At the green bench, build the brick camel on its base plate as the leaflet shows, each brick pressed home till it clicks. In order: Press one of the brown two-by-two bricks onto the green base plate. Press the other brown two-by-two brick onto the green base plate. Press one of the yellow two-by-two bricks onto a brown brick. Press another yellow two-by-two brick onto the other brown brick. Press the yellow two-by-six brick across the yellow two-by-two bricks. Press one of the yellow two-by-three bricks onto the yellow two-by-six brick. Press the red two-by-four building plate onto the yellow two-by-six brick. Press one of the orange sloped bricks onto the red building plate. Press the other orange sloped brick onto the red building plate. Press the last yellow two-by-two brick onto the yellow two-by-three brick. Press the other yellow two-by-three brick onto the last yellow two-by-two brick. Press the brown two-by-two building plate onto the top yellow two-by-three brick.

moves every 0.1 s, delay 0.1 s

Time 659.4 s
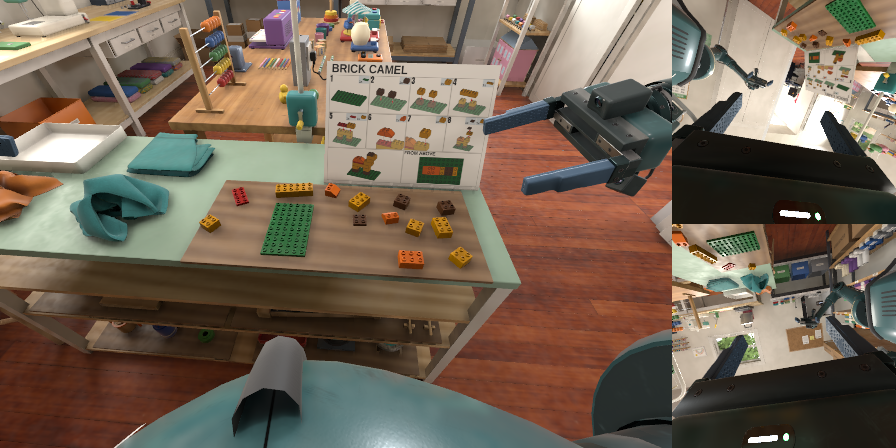C546 R549547325405532500501504400110e627560262 L419537304591530529466512593110e372572233

hold
B503502496
B510509486
B519517473
B528524462
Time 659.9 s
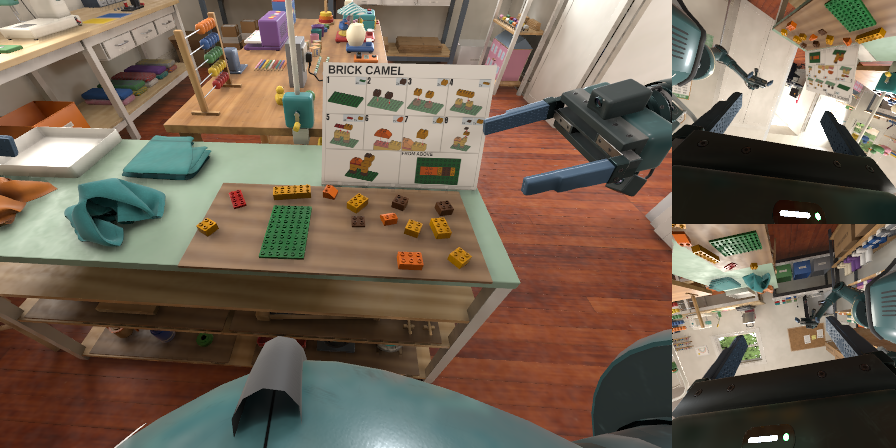C546 R549547325405532500501504400110e628560263 L419536304591530529466512593110e373572231

B533527455
B535529451
B534528452
B530525459
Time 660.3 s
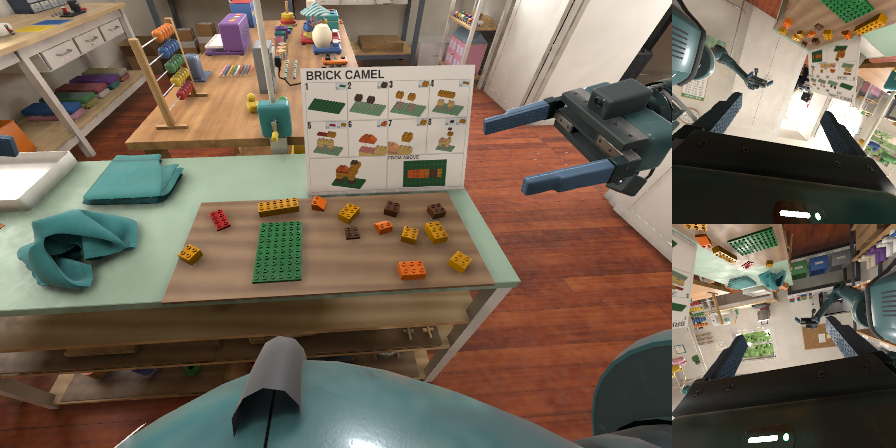C546 R549547325405532500501504400110e628560263 L419537304591530529466512593110e374572229

B522518470
B512510483
hold
hold
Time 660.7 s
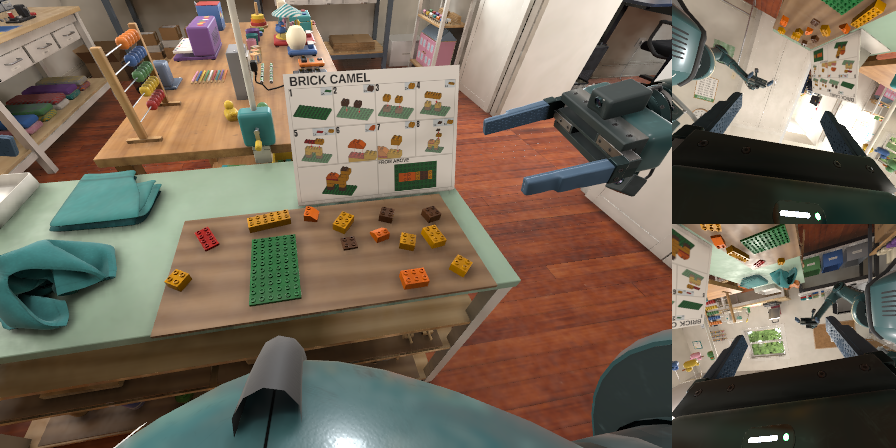C546 R549547325405532500501504400110e627560262 L419537304591530529466513593110e372572233

hold
hold
hold
hold
R500500501499501502500 L501500500500500498500
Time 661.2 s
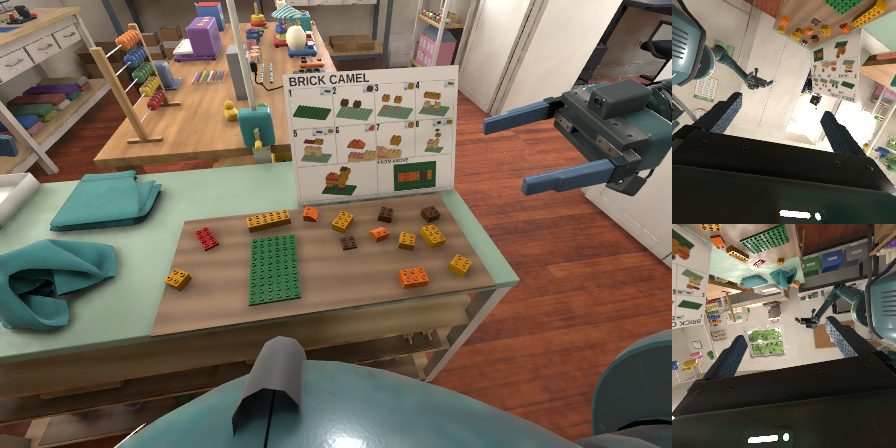C546 R549547325405532500501504400110e627560262 L419537304591530529466512593110e372572233

R499499502498501503500 L502500501499500495496
R498499504496502506500 L504499503498501491500
R498499506494504509493 L506498504497501486495
R497499510489506515500 L509498506494501479500
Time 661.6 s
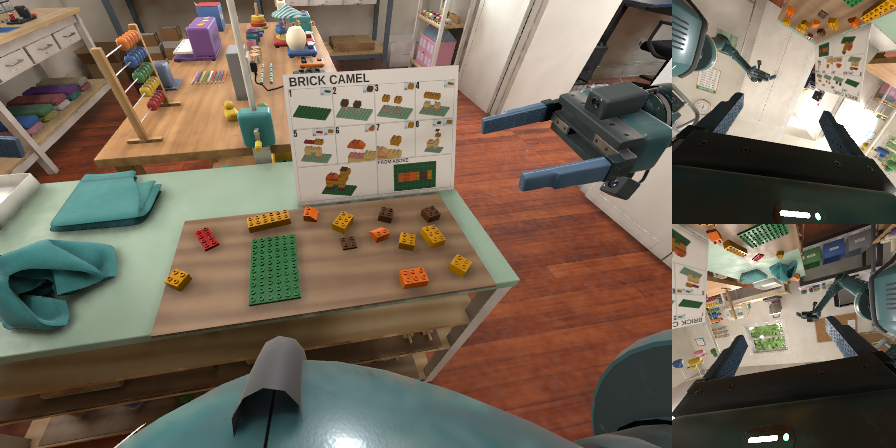C546 R548546327403526502498499400110e627561262 L421536304594521528468517593102e373575233

R497497513485508520488 L510498508491501473493
R498497517480510524500 L509498511487501469500
R499498520477510526482 L507499514484501467494
R500500522474510526500 L504501516481500468500
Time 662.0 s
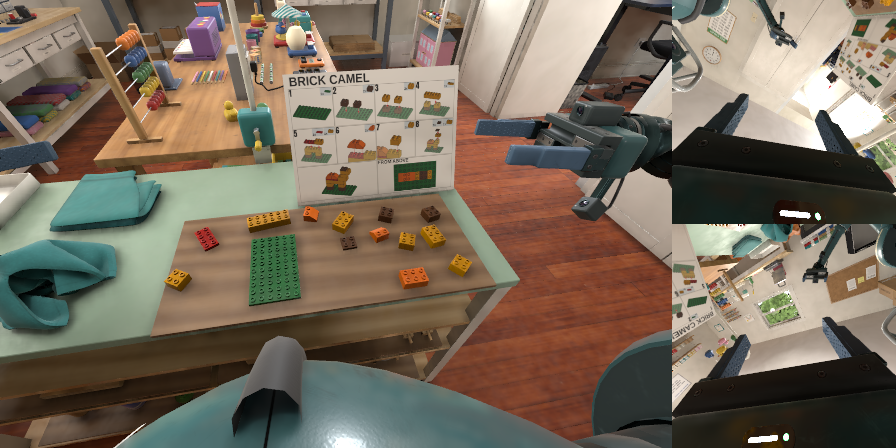C546 R547545333401497511490473404097e623571260 L424535308596487526482543589090e381586234

R502501523473509526494 L502503519478500469495
R503503523472509525500 L500505521476500470500
R504506524472509524495 L498507524475499472494
R504508524471508523500 L497510526474499474500
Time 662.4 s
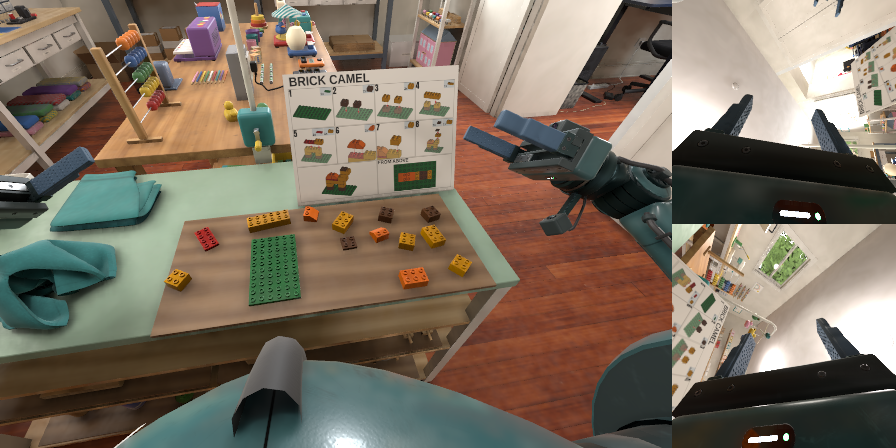C546 R548546341408472528494439421087e618582256 L425536316585459534505569572083e390596232

R505511525470507522494 L497513528473498475495
R505514525469507521500 L497517529471497477500
R505516524469507520495 L496520529470497478494
R505518523469507520500 L496523528469497479500
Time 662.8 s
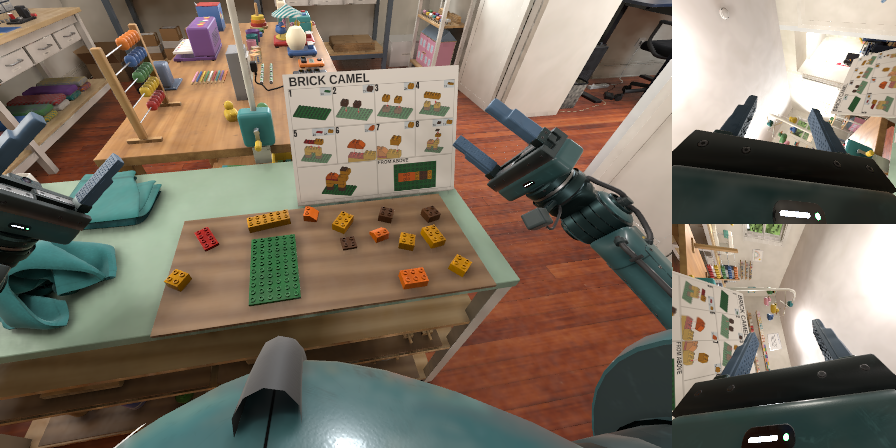C546 R550551353426463556515410460072e615586253 L424543329564449558536586536068e393599228

R505521523468507519495 L497526527468496480495
R504524522467507518500 L498528524467495482500
R503526521467508517494 L499530521467495484495
R503527519467508515500 L500533516467495486500
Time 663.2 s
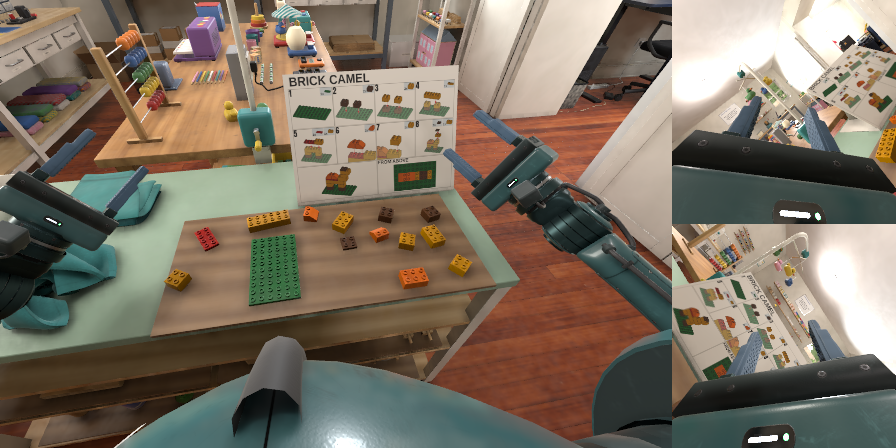C546 R552560363442477578540408502061e617584253 L423554340547468582560580497057e385592223

R503529517466508514495 L501535512466494487495
R503530515467509513500 L501536506466493489500
R503531512468509512494e507479520 L500535501468492491496e475442514
R502531510468509510500e505479522 L499536495468492492500e484454514
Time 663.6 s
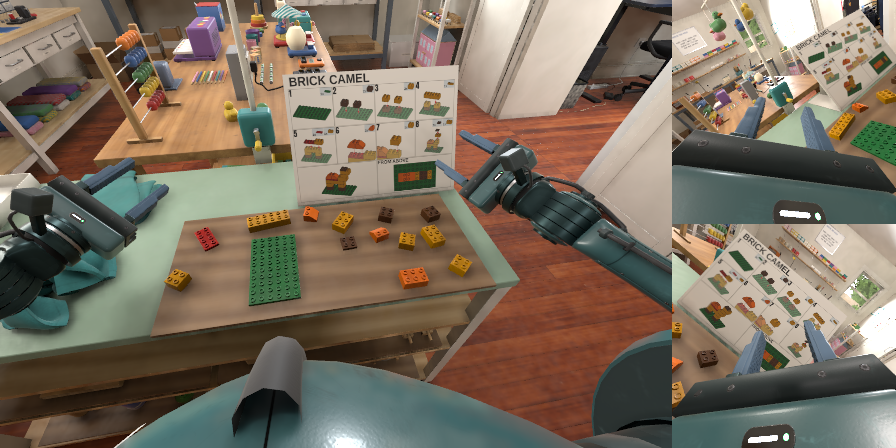C546 R553573370455508589560429537050e621575259 L423569345536504593575559469048e370569226

R502531508468510508500 L500538491467492493500e491467513
R503532506467511507500 L501539486465491495500e496481514
R503534503465512507500 L503541481464491496500
R503534500465513505500 L505541476463491497500
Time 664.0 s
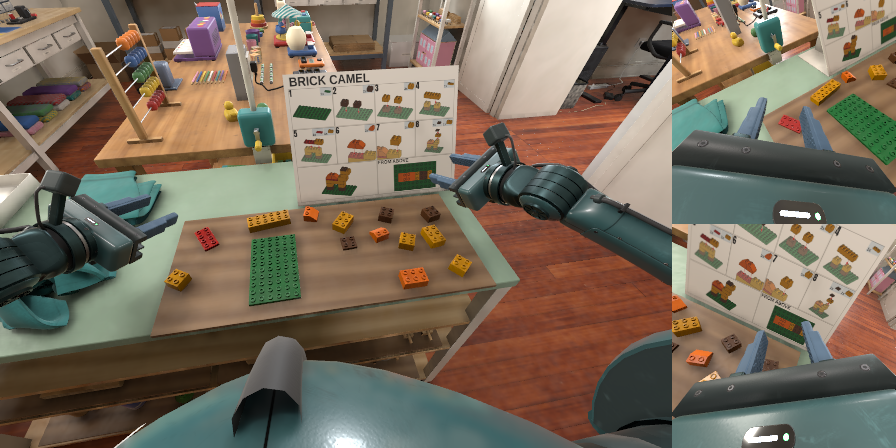C546 R554587373465544582575460553049e622569269 L423585340526545585584532457047e366554232

R503533498464514503500 L503539474462491498500
R503531496466514501500 L502534475465491500500
R504527494468513499500 L501529477468492501500
R504522493473511498500 L500522481474493502500
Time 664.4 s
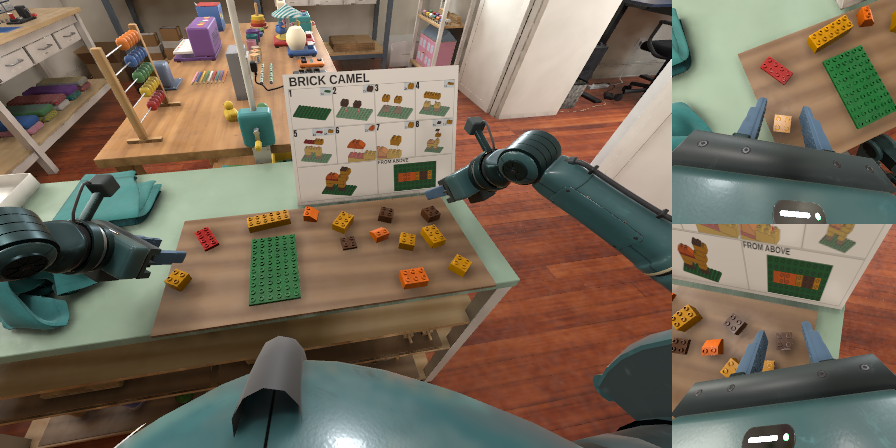C546 R555600372477579557586490549049e614572282 L424601330518582554590508458047e367556240

R504515494479509498500 L500515487481495502500
R503510495486506498500 L500509492488497502500
R502506497492504498500 L499506496492498501500
R501503498496502499500 L499503498495499501500
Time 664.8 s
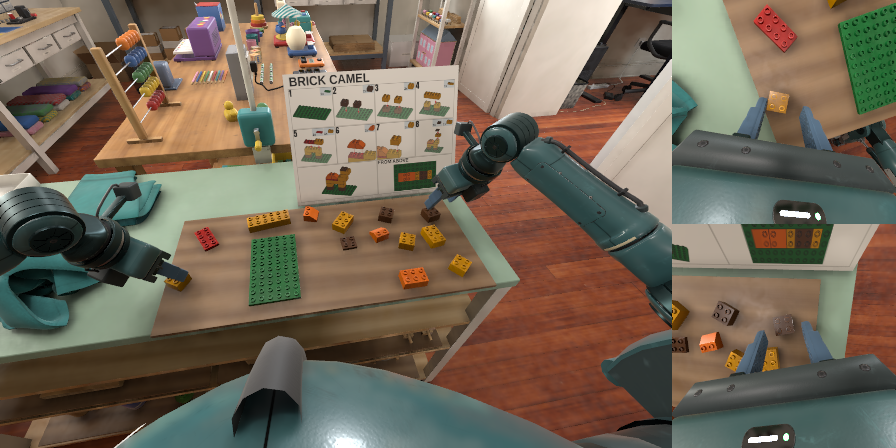C546 R557606370484592536591500541049e607574291 L424606325513593534593501462047e370559248

hold
hold
R500501501
R499504503500501499500
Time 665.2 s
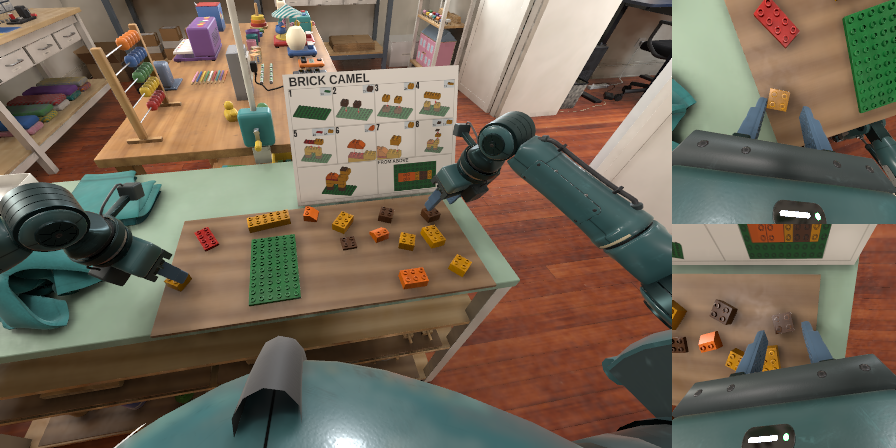C546 R557607370486593533592500539049e606574292 L424607324512595530593500463047e370560250

R497508505
R496512506499501499500 L500501500
R495515506499501499500
R497515505
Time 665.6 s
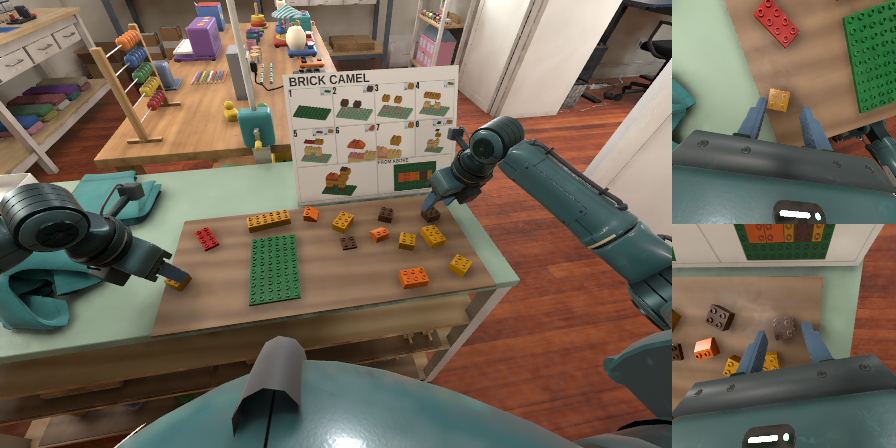C546 R556611372487594532593500538049e604575293 L424607324512595530593500463047e370560250

R499514502
R500512500
R500510500
R500506500
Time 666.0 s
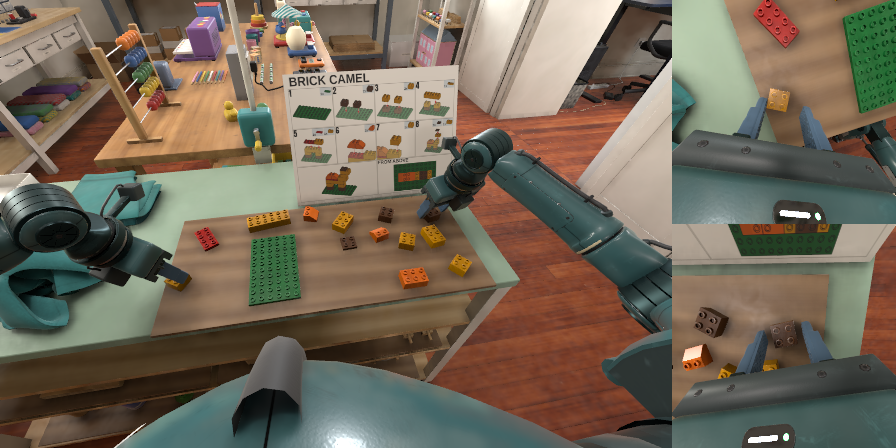C546 R555616373488594532593499538049e602577293 L424607324512595530593500463047e370560250

hold
hold
R501500500500501500460
R500500500500500500460
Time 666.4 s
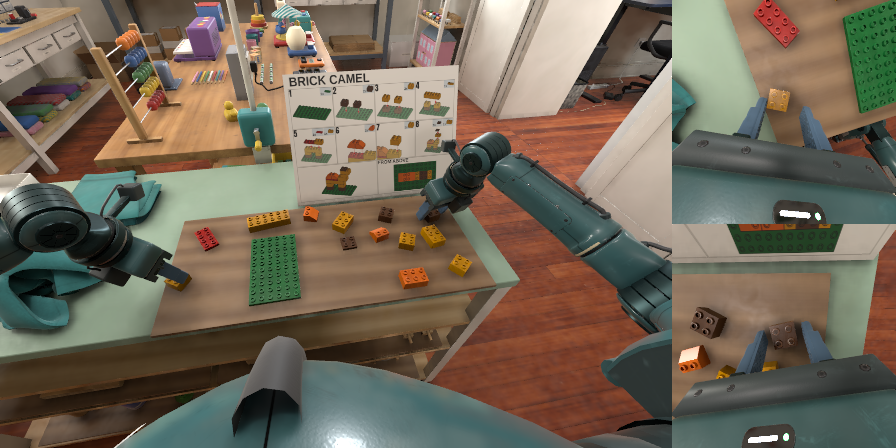C546 R555617373488594532593499537049e602578293 L424607324512595530593500463047e370560250

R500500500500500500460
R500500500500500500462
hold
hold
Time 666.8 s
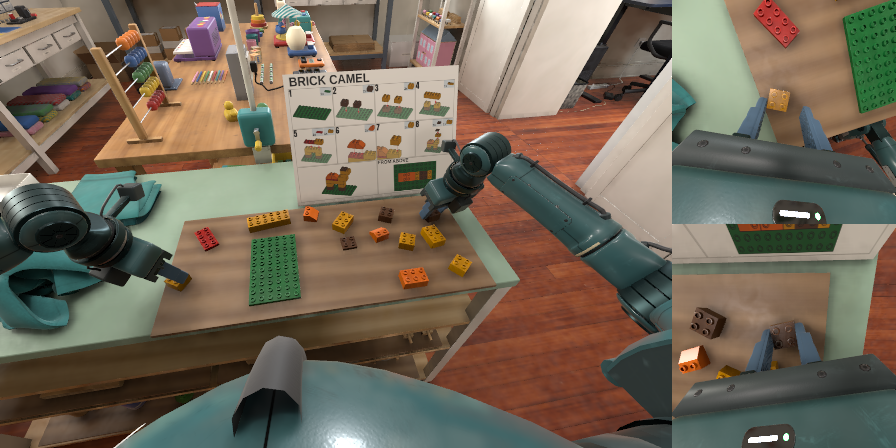C546 R555617373488594532593499537031e602578293 L424607324512595530593500463047e370560250

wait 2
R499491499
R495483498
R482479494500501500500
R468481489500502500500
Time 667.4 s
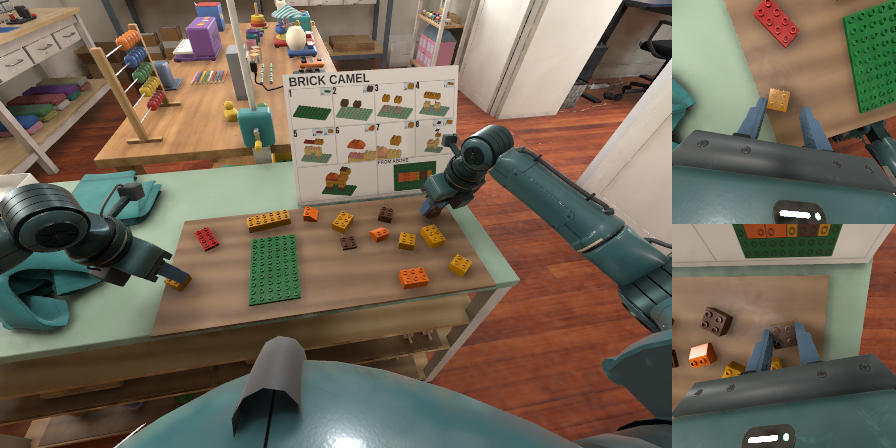C546 R553613372488594532593499537031e602577294 L424607324512595530593500463047e370560250

R457488484500503500500
R452495482500504500500
R450499481500504500500
R449500481499503500500
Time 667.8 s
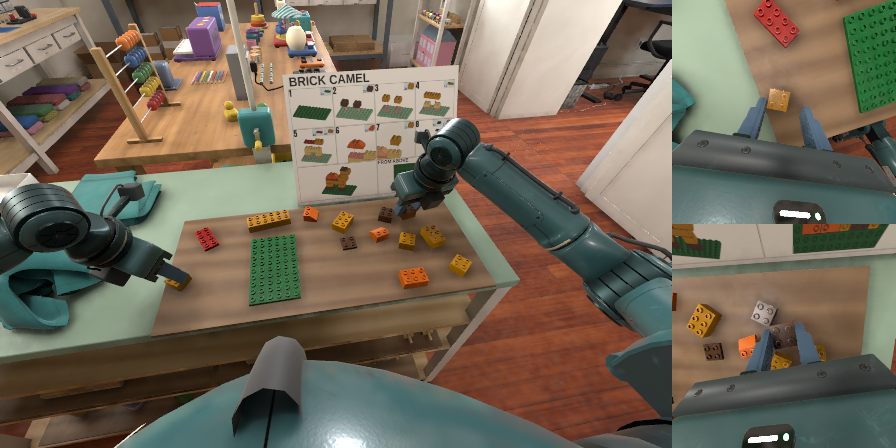C546 R535608365489594533595499532031e595579298 L424607324512595530593500463047e370560250

R449500481499503500500
R449500481500503500500
R449500481500503501500
R450500481500503501500
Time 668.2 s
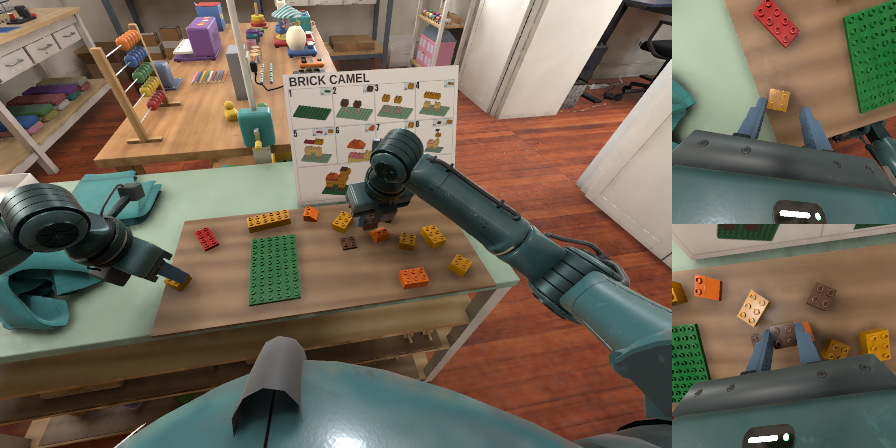C546 R513608357491594533596499528031e581584303 L424607324512595530593500463047e370560250

R450500481500503500500
R449500481500503500500
R449500481500503500500e456500506
R449500481500504500500e456498503
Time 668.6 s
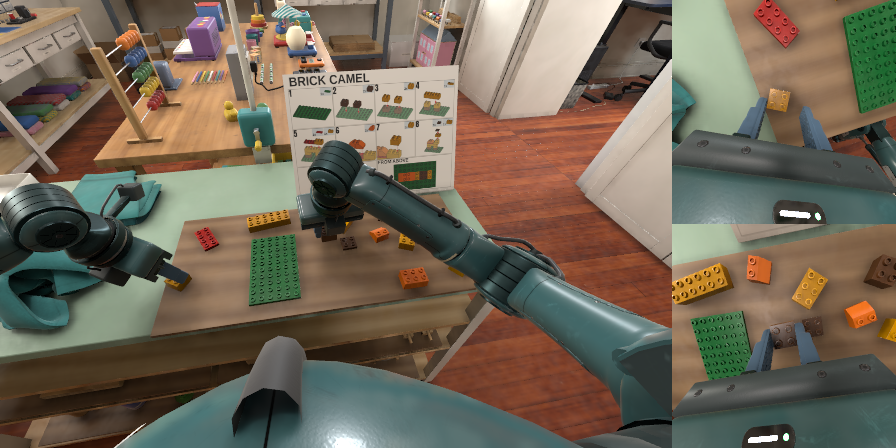C546 R491608349492594533597500523031e563586307 L424607324512595530593500463047e370560250

R452501482500503500500e457498500
R454501483501503501500e459498497
R464504486
R474507489500502501500
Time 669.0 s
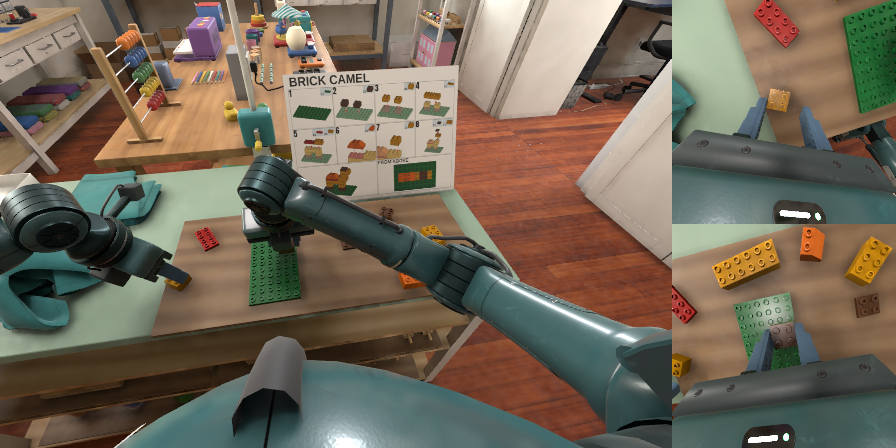C546 R471609341494594534598500518031e544586307 L424607324512595530593500463047e370560250

R486508495
R495507498500500500500
R500505500
R500503500
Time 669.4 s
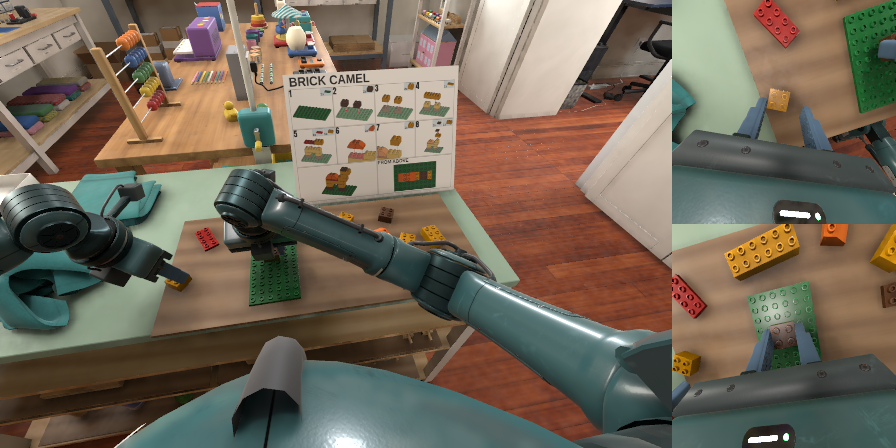C546 R466612339494594534599500517031e538586305 L424607324512595530593500463047e370560250

R500502500
hold
hold
hold
R500503501499500500500
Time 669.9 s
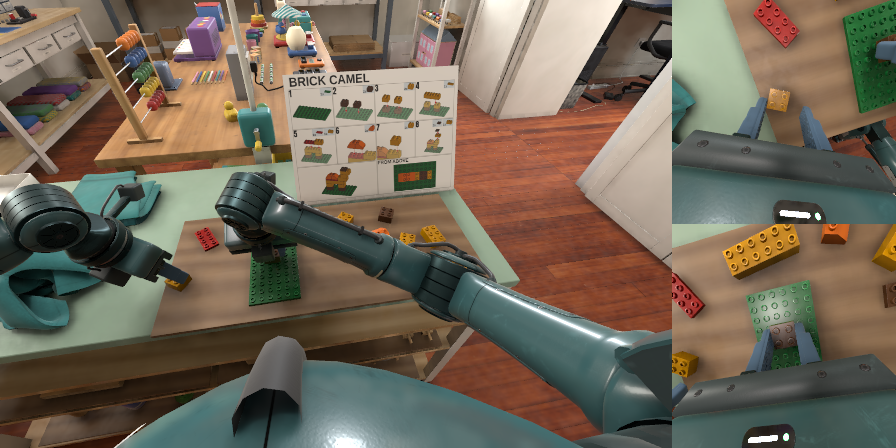C546 R466613339494594534599500517031e538587305 L424607324512595530593500463047e370560250

R500507502
R500507502
R501505501
R500503499
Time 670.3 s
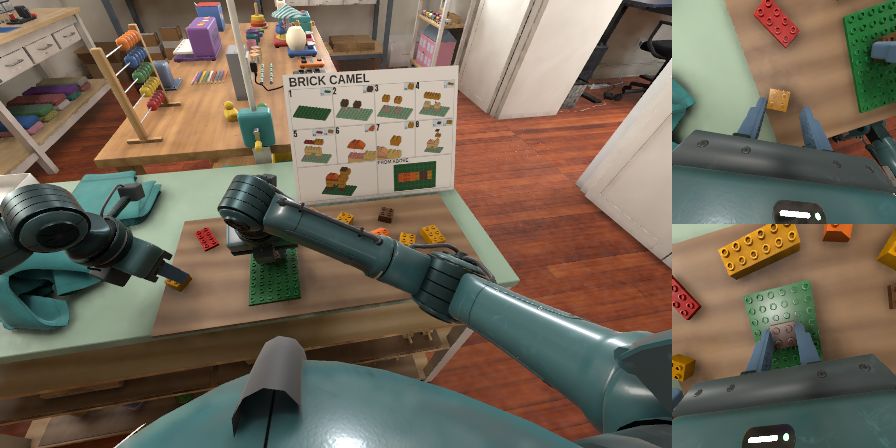C546 R466615340494594534599500517031e538587305 L424607324512595530593500463047e370560250

R499503499
R500503498
R502503498499500500500
R502503499
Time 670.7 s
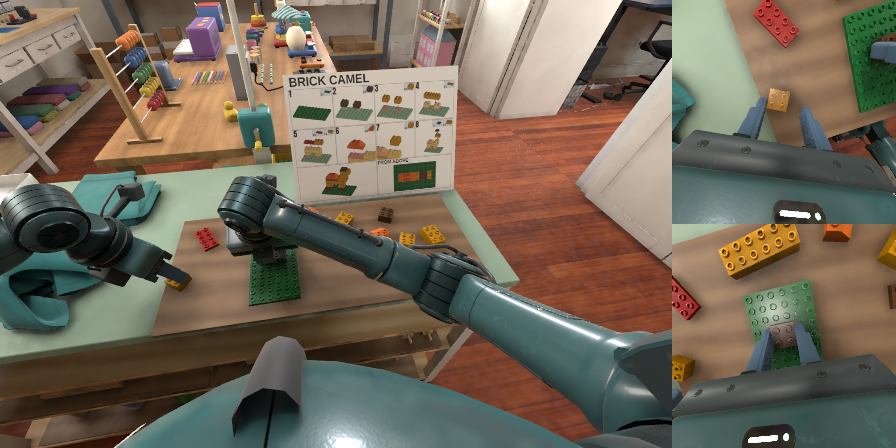C546 R466615340494594534599500517031e539587304 L424607324512595530593500463047e370560250

R502504501
R501505501
R500507500
R500511500
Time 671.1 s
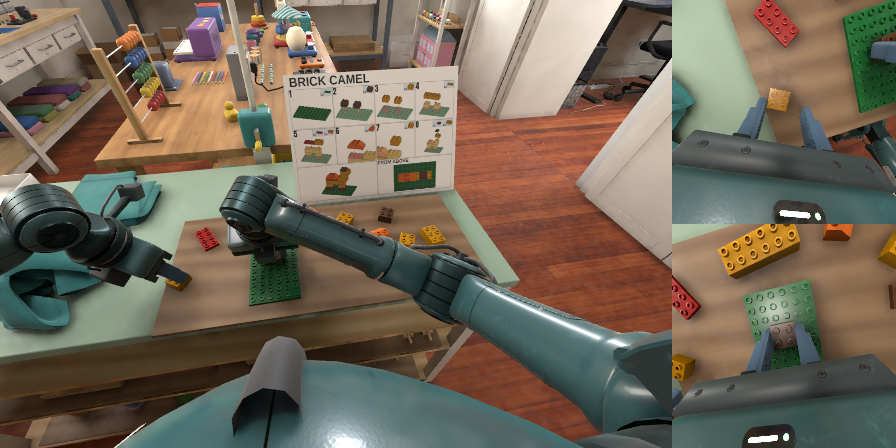C546 R466615340494594534599500517031e539587305 L424607324512595530593500463047e370560250

R500514501
hold
hold
R500508500
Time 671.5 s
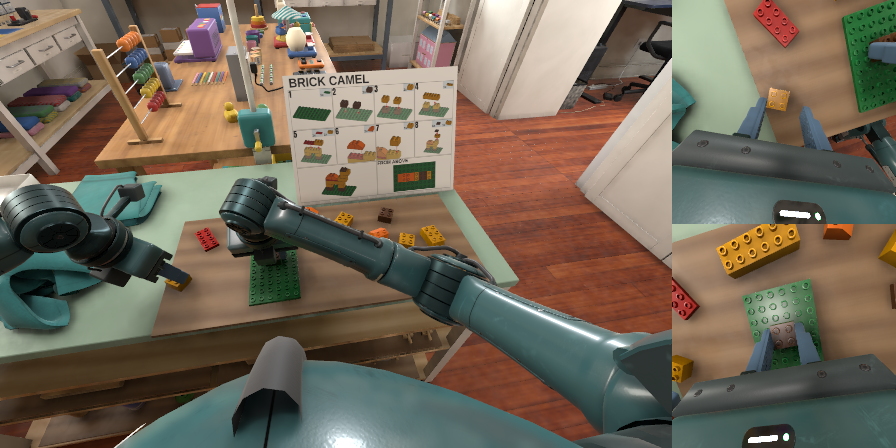C546 R466616340494594534599500517031e538588305 L424607324512595530593500463047e370560250

R501504500
R501503500
hold
hold
R500503500
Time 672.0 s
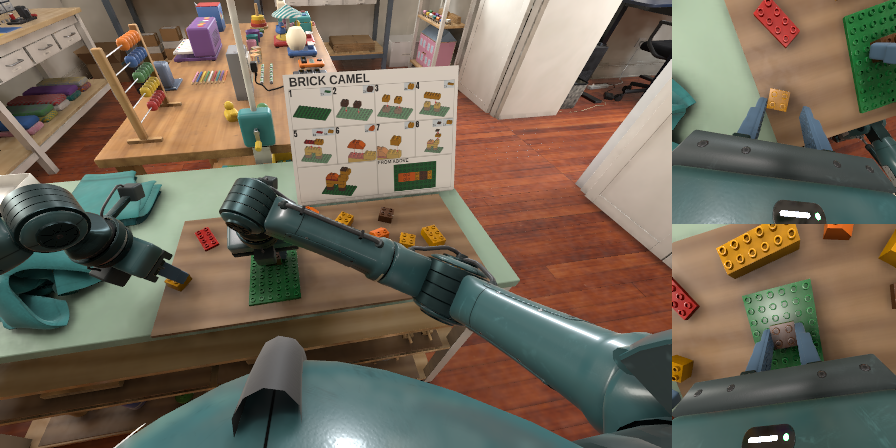C546 R466616340494594534599500517031e539588304 L424607324512595530593500463047e370560250

R500503500499500500516
R500502500
R501499500
R503492501
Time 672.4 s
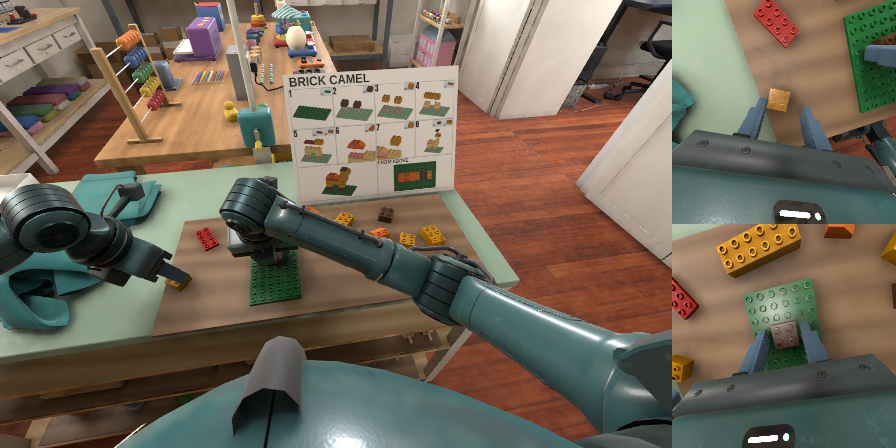C546 R466616340494594533599500517046e539588304 L424607324512595530593500463047e370560250

R506484503500502500500
R519482510500505500500
R533484517500507500500
R542489522501509500500e529497508
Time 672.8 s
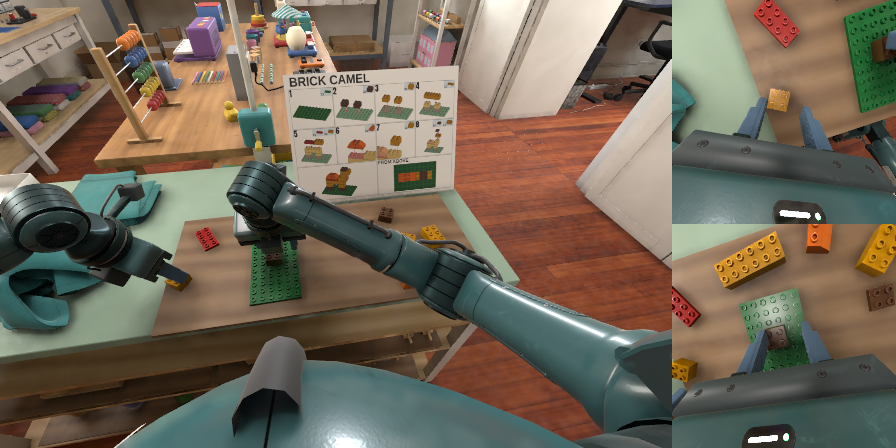C546 R472610343495594534599500512047e541586306 L424607324512595530593500463047e370560250

R547494524501510500500
R549497526500511500500
R550498526500511499500
R549497525501511499500
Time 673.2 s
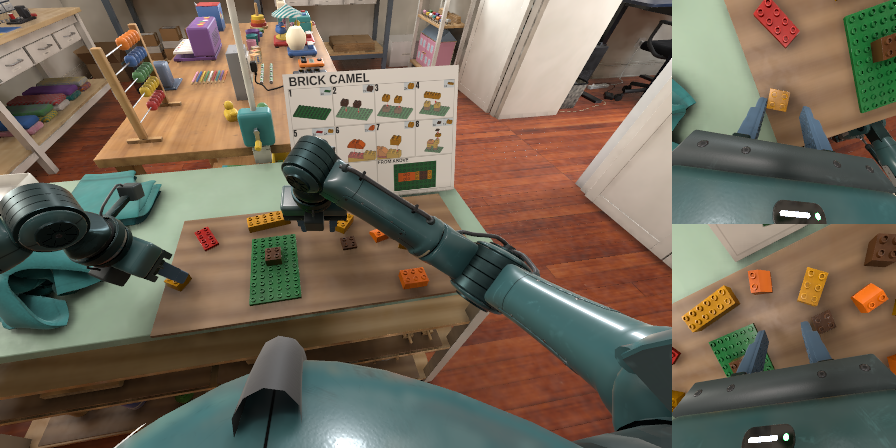C546 R492607353500594534600501497047e554586308 L424607324512595530593500463047e370560250

R550497525501511499500
R549498525500511500500
R549499525500511500500e528493499
R545502523500510500500
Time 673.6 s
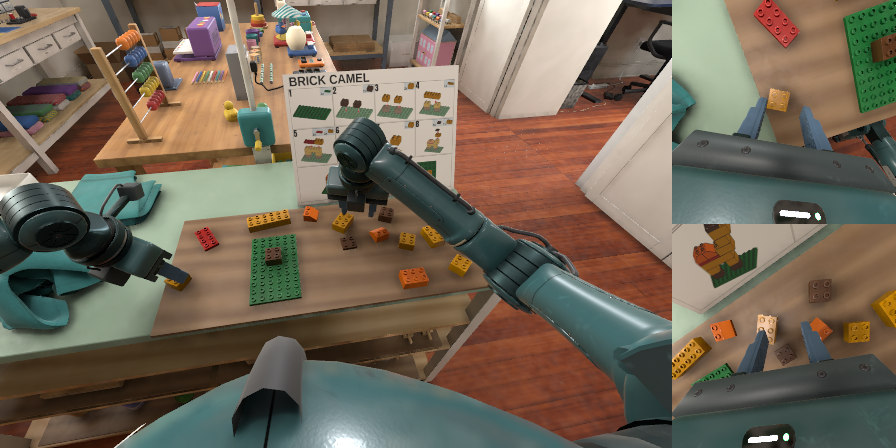C546 R513606364506594534598500481047e566585308 L424607324512595530593500463047e370560250

R540504521501509499500
R528511514501506499500
R516514508500504500500
R507510503
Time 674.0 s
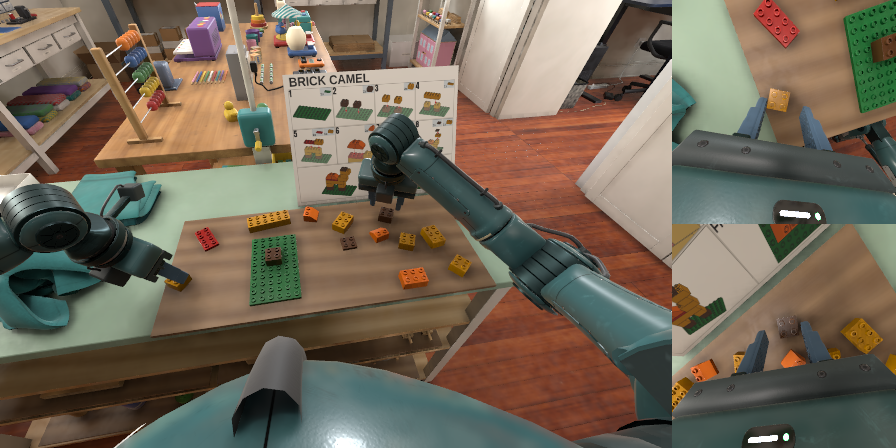C546 R528609371511593534596500470047e575583306 L424607324512595530593500463047e370560249

R502503501
hold
hold
R501508501501500500500
R502515502502501500500
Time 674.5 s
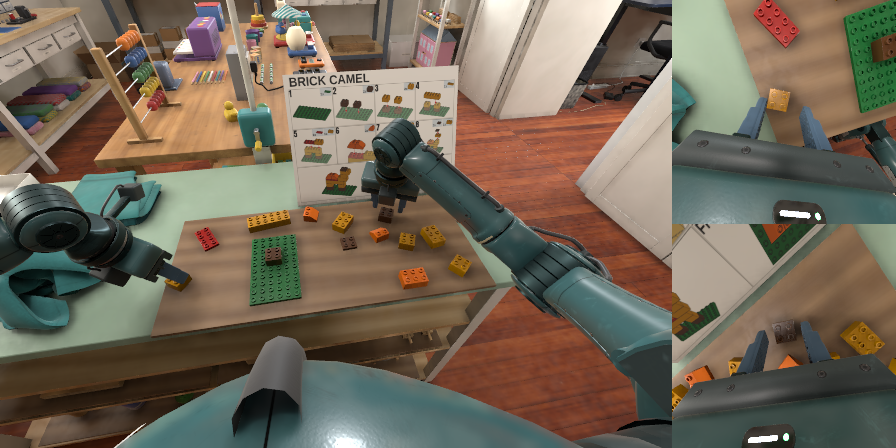C546 R529611372511594534595500469047e575584306 L424607324512595530593500463047e370560250

R503518502
R501514501
R500509500
hold
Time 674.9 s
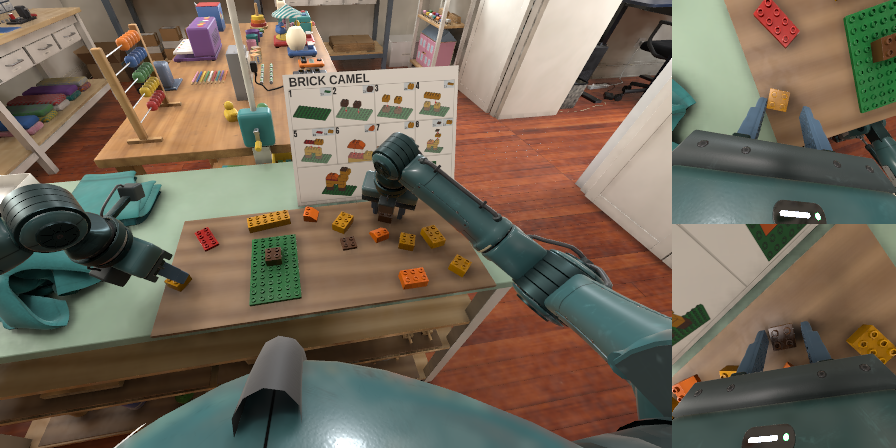C546 R530617372511593535595500468047e576586303 L424607324512595530593500463047e370560250

hold
R500500500500500500460
R500500500500500500460
R500500500500500500460
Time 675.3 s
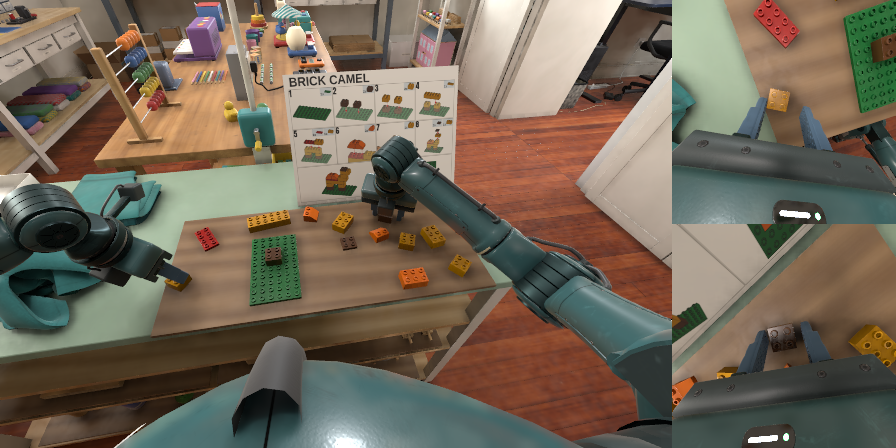C546 R529618372511593535595500469043e576586303 L424607324512595530593500463047e370560250

R500500500500500500466
hold
hold
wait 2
R500491500
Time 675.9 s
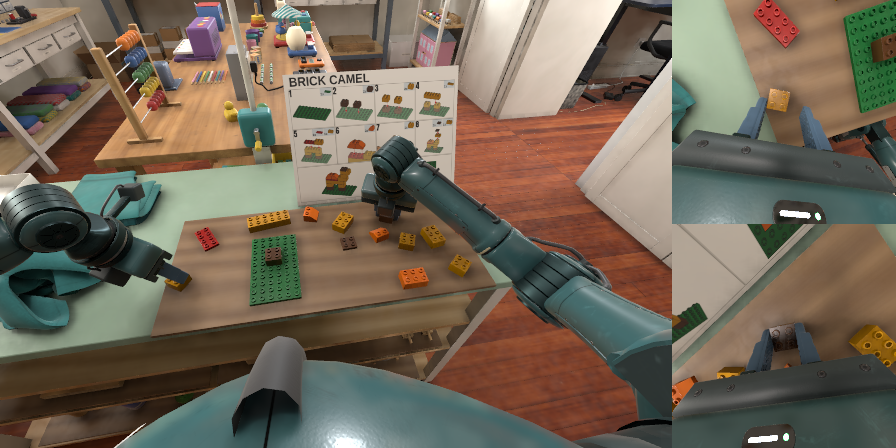C546 R529618372511593535595501469031e576586303 L424607324512595530593500463047e370560250

R498482498500499500500
R490474492500497500500
R481472484499496500500
R469478476500493500500
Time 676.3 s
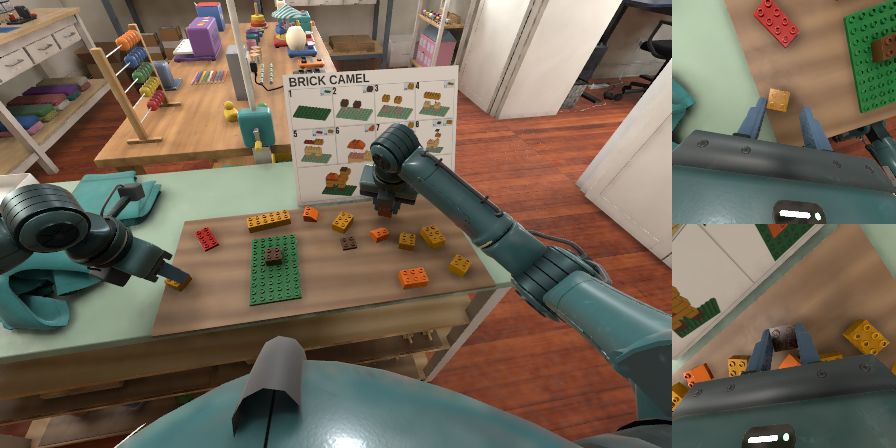C546 R527610370510593535596501471031e575585305 L424607324512595530593500463047e370560250

R462490471500491500500e485502503
R458497467500490500500e482505502
R457499466499490500500e479506501
R457500466499490500500e477505501
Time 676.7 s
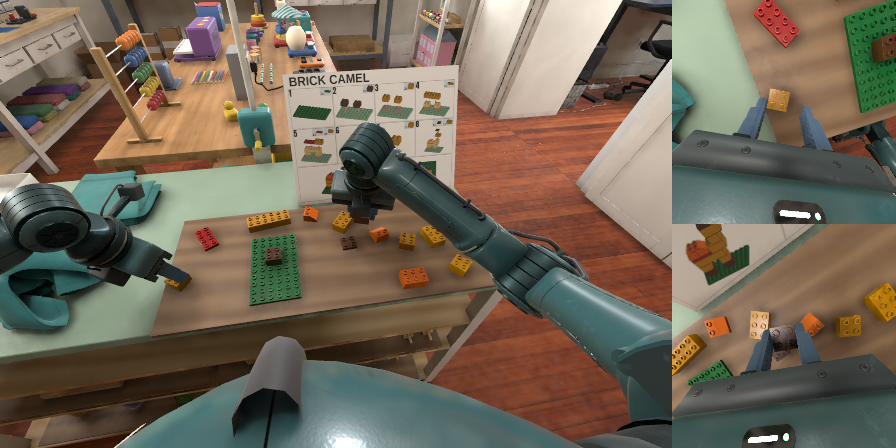C546 R511605357505593537599501484031e569585306 L424607324512595530593500463047e370560250

R456500466500490500500e480496505
R457500466500490500500e484487512
R457499466499490500500e484481515
R457500467499490500500e480479516
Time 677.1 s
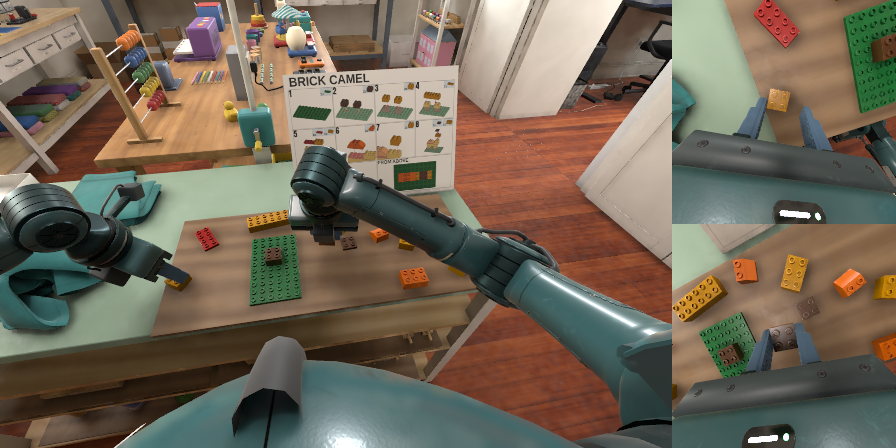C546 R492605343501593537600500498031e561584309 L424607324512595530593500463047e370560250

R457500467499490501500e477476515
R461504469499490501500e477478512
R465507471499491500500e475487506
R475514479500494500500e481500499
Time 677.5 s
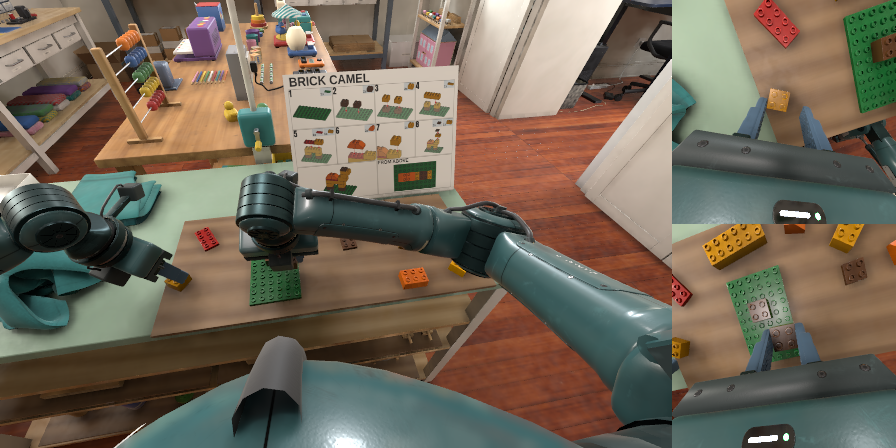C546 R475606329495593536599500513031e551575315 L424607324512595530593500463047e370560250

R484518488500497501500
R493515495
R498510498
R500506500500499500500
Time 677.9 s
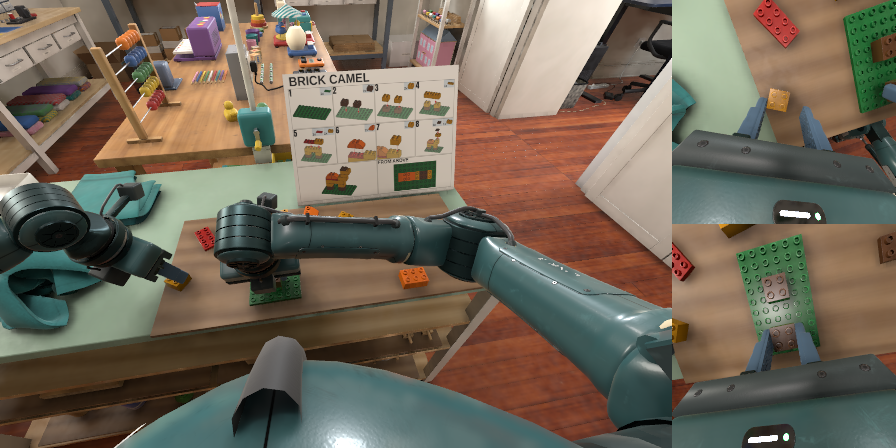C546 R469612324493593536599501517031e546576314 L424607324512595530593500463047e370560250

hold
R500502500
R500501500
hold
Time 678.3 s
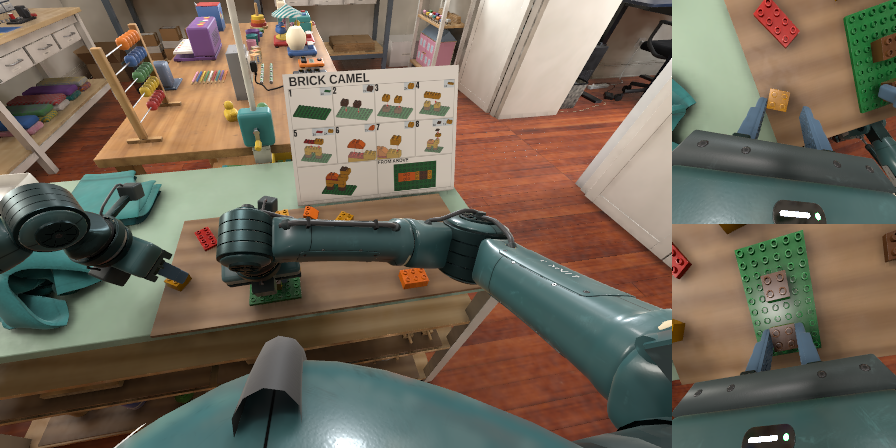C546 R469614324493593536598500518031e546576313 L424607324512595530593500463047e370560250

hold
R501502501 L499503502
R501505502500501500500 L498506504500499499500
R501506501 L498510506501499499500
R500505500 L497512507
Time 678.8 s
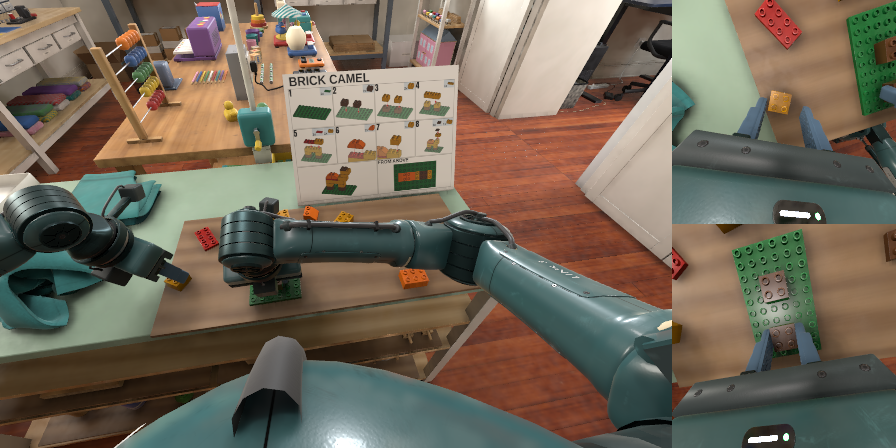C546 R469615325493593536598500517031e546577313 L424608325512595530593500464047e370560250

R499503499 L498513505
L499514502
R500503499 L500514500
R501503499 L500511500500500500460
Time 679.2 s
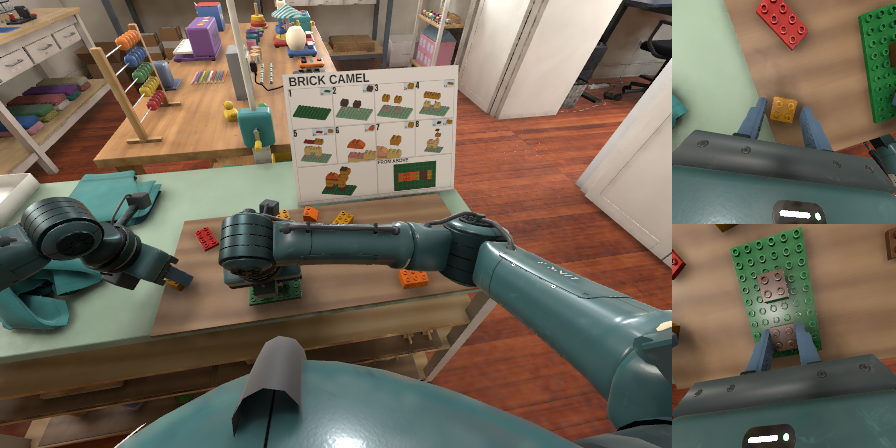C546 R469615325494593536599500517031e546577313 L423615327512594531593499464047e371562250

R501503500 L500507500500500500460
R501504501 L500502500500500499460
L500500500500500500465
R500506501 L500500500500500500500
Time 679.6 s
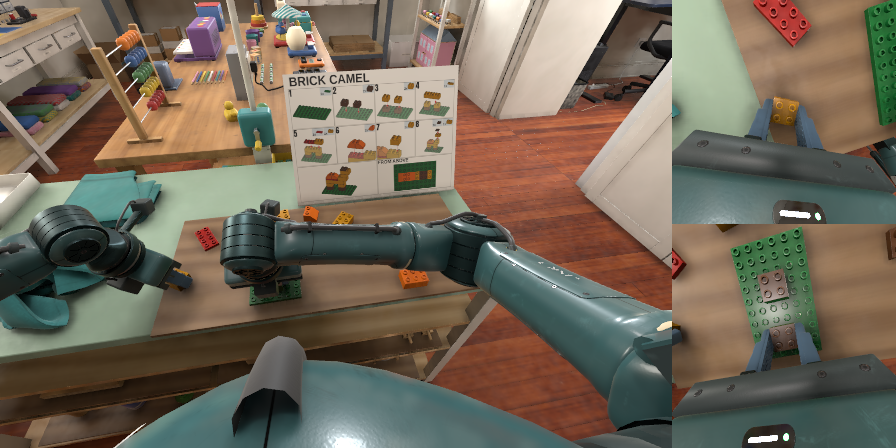C546 R469615325493593536599501517031e547577313 L423617327513594531593499464031e371564250

R500510501
R500514501
R500512501
L499501501
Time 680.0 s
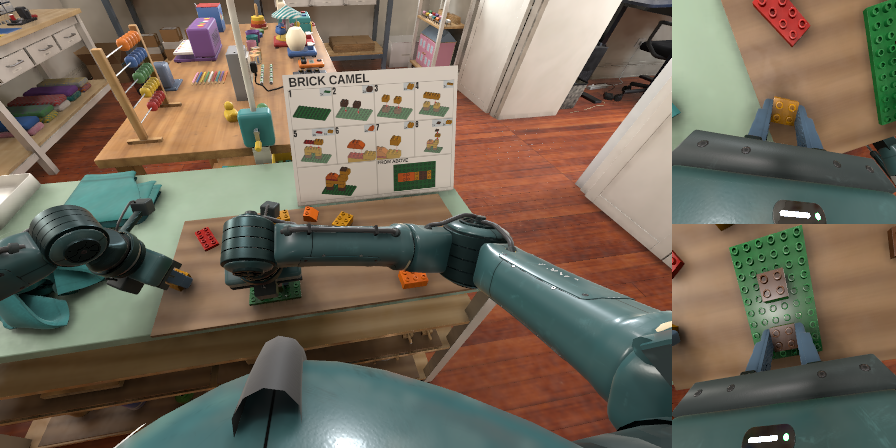C546 R469616325493593536599501517031e546578313 L423617327513594531593499464031e371564250

R500508500
R500504500
R500503500
hold
